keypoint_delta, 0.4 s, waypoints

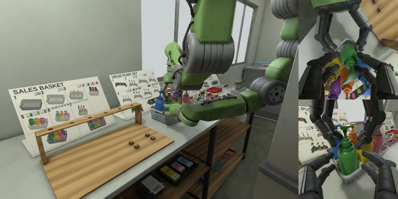R 128 326 847, -16 24 96, 99 0 17, 68, tips 18 -42 146, 18 42 146, -18 42 147, -18 -42 147. L 122 278 876, -1 100 2, -100 -1 1, 40, tips 18 28 146, 18 -28 147, -18 -31 147, -18 23 143. Base. Camera 1276, 0 31 95, 100 0 0

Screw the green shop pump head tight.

R499500501496501499505501501t500500500i500501500m500500500r500500500 L498510501502501495502500494t500500500i500500500m500502500r500516506 B500500500
